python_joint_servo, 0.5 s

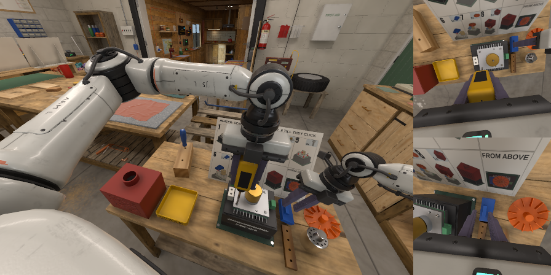R joints 92 31 -112 81 -70 60 -149, 510 -114 72, -5 28 -96, 19 -94 -29, 34. L joints 106 25 -92 106 -74 90 -88, 393 61 247, 0 0 -100, 20 -98 0, 42. Torso joints 394. Base. Camera 145 41 576, 70 38 -61, 47 -88 0
right.servo_j([1.608, 0.545, -1.952, 1.421, -1.218, 1.051, -2.597])
right.gripper.move(0.034)
left.servo_j([1.854, 0.434, -1.614, 1.850, -1.299, 1.575, -1.529])
left.gripper.move(0.042)
torso.move(0.394)
base.move(0.000, 0.000, 0.000)

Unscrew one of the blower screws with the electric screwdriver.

right.servo_j([1.689, 0.673, -1.938, 1.558, -1.213, 1.115, -2.581])
left.servo_j([1.838, 0.438, -1.626, 1.857, -1.317, 1.558, -1.529])
left.gripper.move(0.032)
torso.move(0.393)
